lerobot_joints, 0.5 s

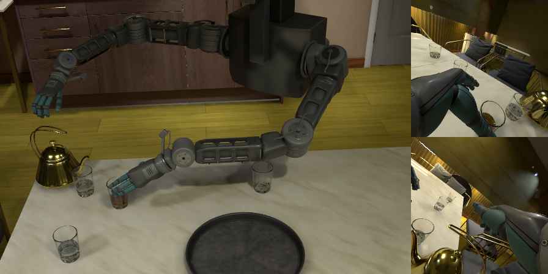R joints 99 80 -104 78 134 -31 -53, 641 -533 234, 44 10 -89, 82 37 44, 0, tips 64 96 80, 23 80 105, 5 84 112, -13 78 106. L joints 64 9 -72 65 -121 31 -113, 668 -160 133, -6 -78 -63, -100 8 -1, 96, tips 15 12 123, 21 -106 124, 4 -106 125, -13 -107 122. Torso joints 230. Camera 1611 869 1122, -68 -51 -52, -58 82 -4
{"right_j1.pos": 99.0, "right_j2.pos": 79.7, "right_j3.pos": -103.8, "right_j4.pos": 77.9, "right_j5.pos": 134.0, "right_j6.pos": -30.6, "right_j7.pos": -52.5, "right_grip.pos": 0, "right_thumb_x.pos": 64.0, "right_thumb_y.pos": 96.1, "right_thumb_z.pos": 79.8, "right_index_x.pos": 23.1, "right_index_y.pos": 80.2, "right_index_z.pos": 105.2, "right_middle_x.pos": 4.7, "right_middle_y.pos": 84.5, "right_middle_z.pos": 111.6, "right_ring_x.pos": -13.4, "right_ring_y.pos": 78.5, "right_ring_z.pos": 105.6, "left_j1.pos": 64.3, "left_j2.pos": 8.8, "left_j3.pos": -71.7, "left_j4.pos": 65.0, "left_j5.pos": -121.3, "left_j6.pos": 30.6, "left_j7.pos": -113.4, "left_grip.pos": 100, "left_thumb_x.pos": 15.0, "left_thumb_y.pos": 12.0, "left_thumb_z.pos": 123.1, "left_index_x.pos": 21.1, "left_index_y.pos": -105.7, "left_index_z.pos": 124.2, "left_middle_x.pos": 4.0, "left_middle_y.pos": -106.2, "left_middle_z.pos": 125.3, "left_ring_x.pos": -12.5, "left_ring_y.pos": -106.9, "left_ring_z.pos": 121.5, "t1.pos": 229.9}

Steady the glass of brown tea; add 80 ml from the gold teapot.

{"right_j1.pos": 97.1, "right_j2.pos": 77.8, "right_j3.pos": -103.4, "right_j4.pos": 76.4, "right_j5.pos": 136.0, "right_j6.pos": -29.7, "right_j7.pos": -54.5, "right_grip.pos": 0, "right_thumb_x.pos": 64.8, "right_thumb_y.pos": 96.1, "right_thumb_z.pos": 79.1, "right_index_x.pos": 23.1, "right_index_y.pos": 80.1, "right_index_z.pos": 105.2, "right_middle_x.pos": 4.7, "right_middle_y.pos": 84.3, "right_middle_z.pos": 111.5, "right_ring_x.pos": -13.6, "right_ring_y.pos": 77.9, "right_ring_z.pos": 105.4, "left_j1.pos": 63.6, "left_j2.pos": 6.9, "left_j3.pos": -72.2, "left_j4.pos": 62.7, "left_j5.pos": -122.5, "left_j6.pos": 29.3, "left_j7.pos": -113.1, "left_grip.pos": 90, "left_thumb_x.pos": 15.1, "left_thumb_y.pos": 2.2, "left_thumb_z.pos": 125.2, "left_index_x.pos": 21.1, "left_index_y.pos": -100.7, "left_index_z.pos": 125.7, "left_middle_x.pos": 4.0, "left_middle_y.pos": -103.7, "left_middle_z.pos": 125.3, "left_ring_x.pos": -12.6, "left_ring_y.pos": -102.9, "left_ring_z.pos": 121.5, "t1.pos": 229.8}
